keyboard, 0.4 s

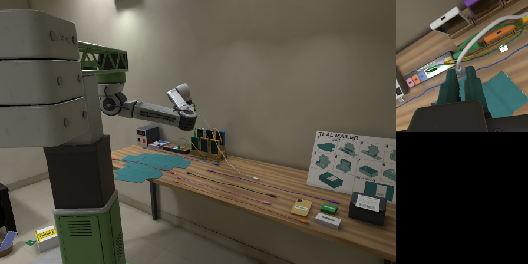R -53 347 1725, 19 90 39, 59 22 -78, 12. Base. Camera 626, -1 25 97, 100 3 0

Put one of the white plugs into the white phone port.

> d32 f10 w57 i2 q9 l13 x12
